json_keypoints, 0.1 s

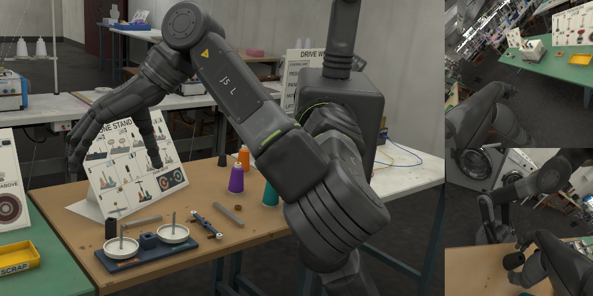R 30 -390 40, 0 0 -100, -10 100 0, 50, tips 15 15 124, 24 79 125, 6 81 125, -10 40 66, -22 39 59. L 330 432 453, 0 -1 -100, -96 -29 0, 96, tips 15 12 123, 21 -106 124, 4 -106 125, -13 -107 122, -28 -104 102. Base. Camera 93 1070 711, 12 -94 -32, -99 -15 7
{"right": {"points": [29.8, -390.5, 159.5, 33.6, -424.7, 39.4, 26.8, -355.2, 39.7], "thumb": [15.0, 15.1, 124.3], "index": [23.8, 78.9, 125.2], "middle": [6.3, 80.9, 125.3], "ring": [-9.9, 40.1, 65.6], "little": [-21.7, 38.9, 59.5]}, "left": {"points": [330.6, 432.4, 573.0, 274.9, 414.5, 453.2, 385.8, 448.7, 452.7], "thumb": [15.0, 12.0, 123.1], "index": [21.1, -105.7, 124.2], "middle": [4.0, -106.2, 125.3], "ring": [-12.6, -106.9, 121.5], "little": [-28.2, -104.4, 102.2]}, "base": [0.0, 0.0, 0.000]}

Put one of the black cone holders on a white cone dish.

{"right": {"points": [29.8, -390.5, 159.6, 33.2, -420.5, 39.5, 27.2, -359.3, 39.8], "thumb": [15.0, 19.2, 124.3], "index": [23.8, 74.0, 125.2], "middle": [6.3, 75.9, 125.3], "ring": [-9.9, 40.1, 66.1], "little": [-21.4, 38.6, 59.0]}, "left": {"points": [330.3, 432.5, 573.0, 274.7, 414.6, 453.3, 385.5, 448.8, 452.8]}, "base": [-0.1, 0.0, 0.000]}
